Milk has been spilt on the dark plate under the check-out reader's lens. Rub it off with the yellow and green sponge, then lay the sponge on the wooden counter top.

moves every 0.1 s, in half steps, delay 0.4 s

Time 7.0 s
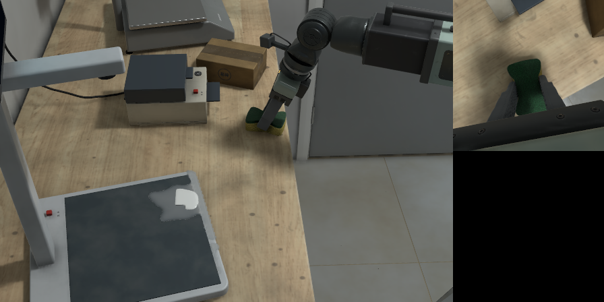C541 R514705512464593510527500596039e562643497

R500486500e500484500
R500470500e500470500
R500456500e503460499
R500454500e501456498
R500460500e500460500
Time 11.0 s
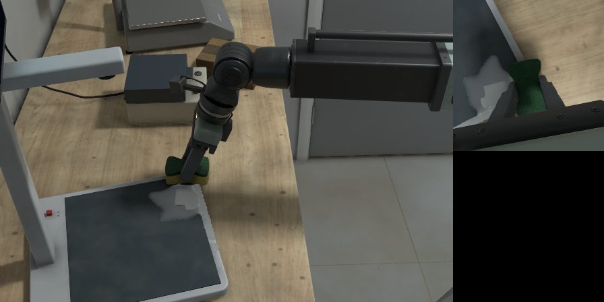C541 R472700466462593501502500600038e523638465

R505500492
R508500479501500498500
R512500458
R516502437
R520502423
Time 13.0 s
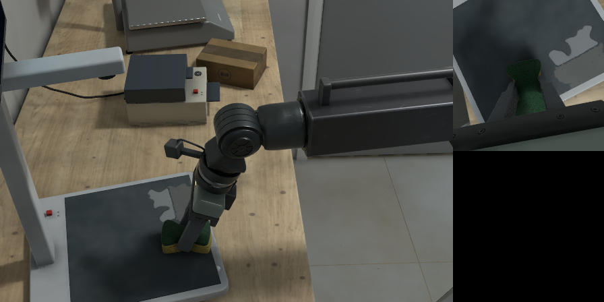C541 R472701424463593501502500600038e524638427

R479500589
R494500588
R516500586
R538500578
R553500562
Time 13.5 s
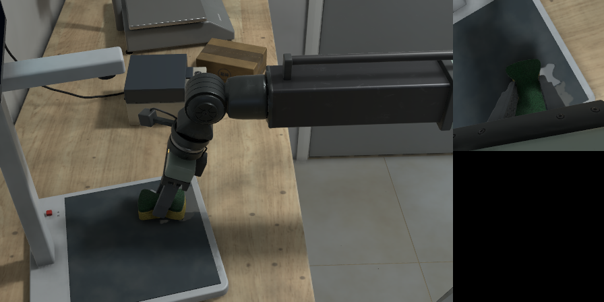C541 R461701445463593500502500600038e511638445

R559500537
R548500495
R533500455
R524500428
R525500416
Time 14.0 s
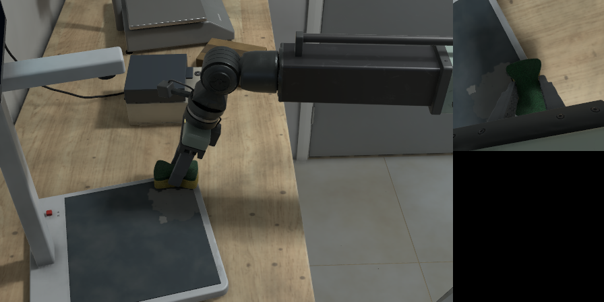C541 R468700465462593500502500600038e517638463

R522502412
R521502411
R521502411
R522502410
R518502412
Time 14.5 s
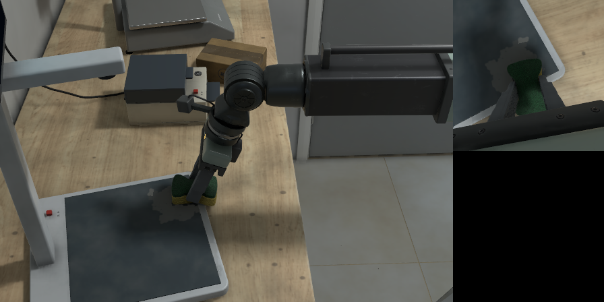C541 R477700450462593501502500600038e527638452

R510500414
R486500437
R460500465
R444502507
R440500542
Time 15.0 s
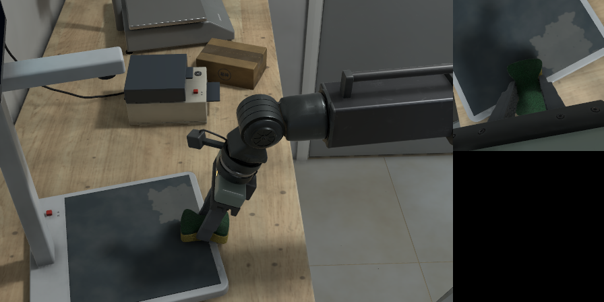C541 R482700426462593502503499600038e532638432

R440500564
R445500572
R450500579
R458500582
R469500587
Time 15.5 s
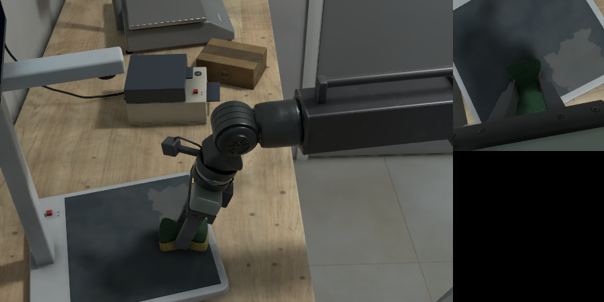C541 R471701426463593501502500600038e522638428

R484500589
R505500589
R526500583
R546500577
R556498569502502501500
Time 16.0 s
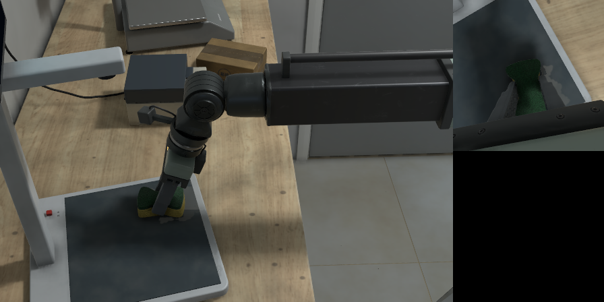C541 R460701447463593500502500600038e511638446

R561492557502502508500
R559484549502500515500
R546476543502500523500
R526472538501500524500
R514478530501500517500
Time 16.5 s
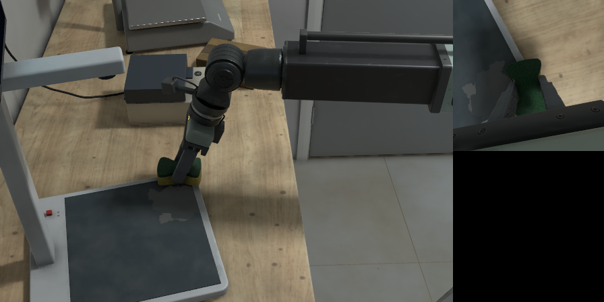C541 R470700467461592501503500600038e519638464

R508488521502500508500
R502494511
hold
R500500500
hold
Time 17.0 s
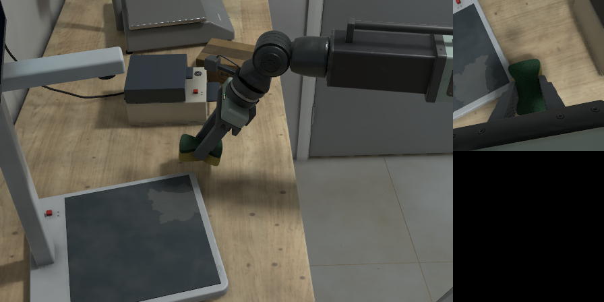C541 R479694478445584501503500600038e540638473

R502500501
R501500506499502502500
R503500514499506502500
R507500523500510500500
R509502531501514498500
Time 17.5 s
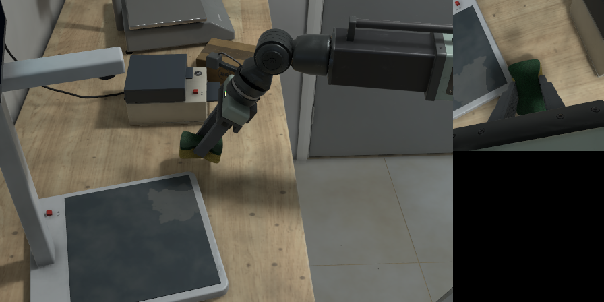C541 R479694479445584502503500600038e541638474

R510512532499514490500
R512524529497512479500
R512526526496510476500
R511522524497510479500
R508514517498508485500
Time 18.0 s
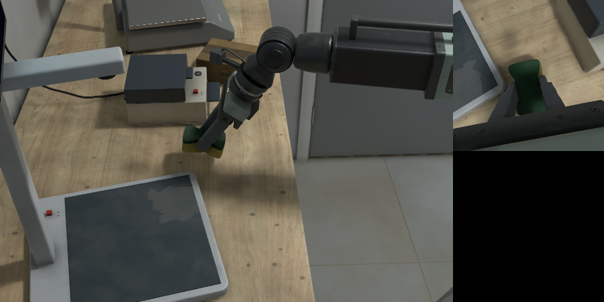C541 R480695484446584506511500599038e542638476

R505508510498506492500
R503502507
hold
hold
hold
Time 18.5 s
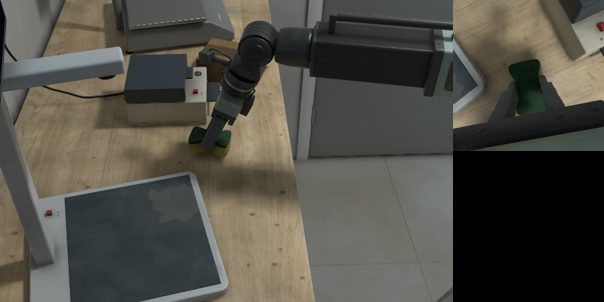C541 R483700491462592508520500598038e534638481

hold
hold
R500508500e498508499
R500520500e498520499
R500524500e498524499
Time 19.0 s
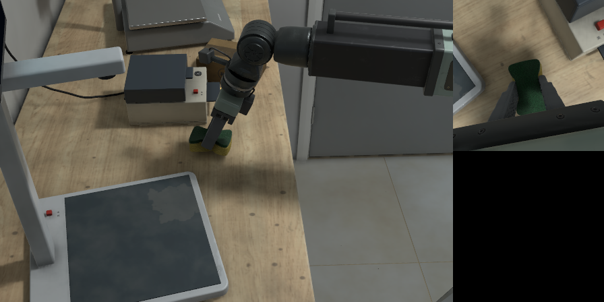C541 R483700491463592508521500598038e533638482

R500516500e498516499
hold
hold
R500500500500500500540
hold
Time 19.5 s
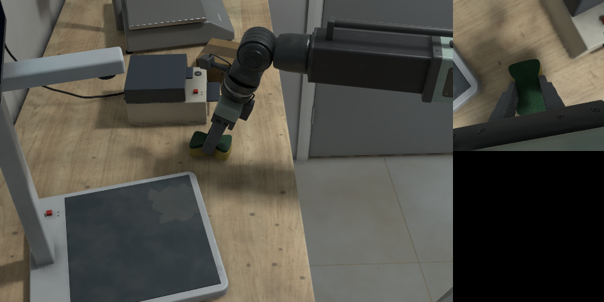C541 R483704491463592508521500598038e533642482

hold
hold
hold
hold
hold
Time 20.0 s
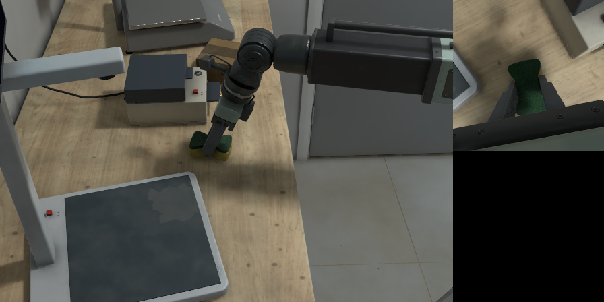C541 R483704491463592508521500598043e534642482

hold
R500498500
R500490500e498490499
R500472500e498472499
R500456500e501460498
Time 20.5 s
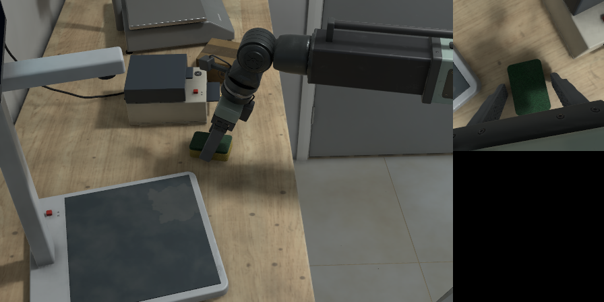C541 R483704491463592508521500598078e533642482

R501446498e507456497
R500442500e509456496
R500446500e506456499
R500452500e498458499
R500462500e490458501
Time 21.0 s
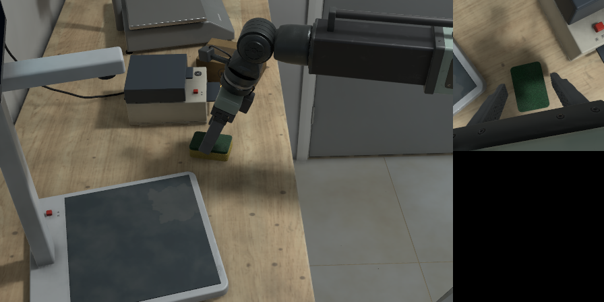C541 R483698491462592508521500598078e534637482

R500478500e493476500
hold
hold
hold
hold
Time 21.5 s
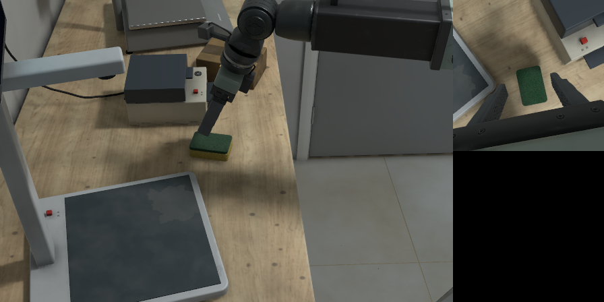C541 R483686491462592508521500598078e534625482

hold
hold
hold
hold
hold
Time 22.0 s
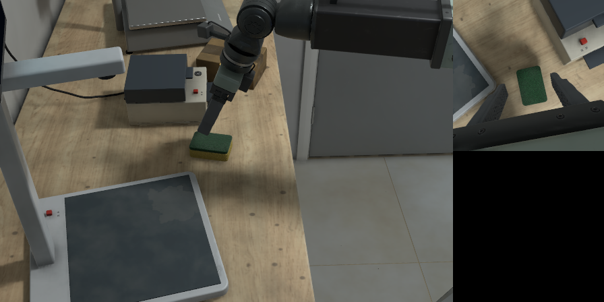C541 R483686491463592508521500598078e534624482

hold
hold
hold
hold
hold
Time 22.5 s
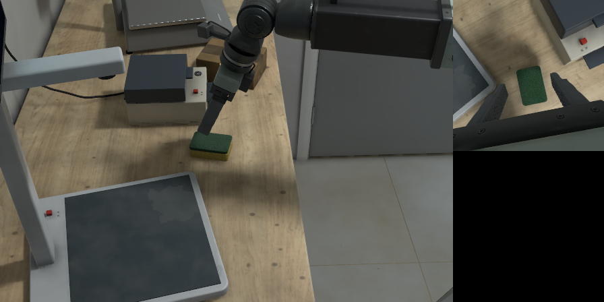C541 R483686491463592508521500598078e534624482

hold
hold
hold
hold
hold
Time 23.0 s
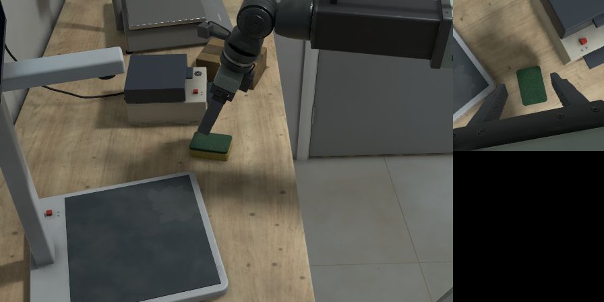C541 R483686491463592508521500598078e534624482

done
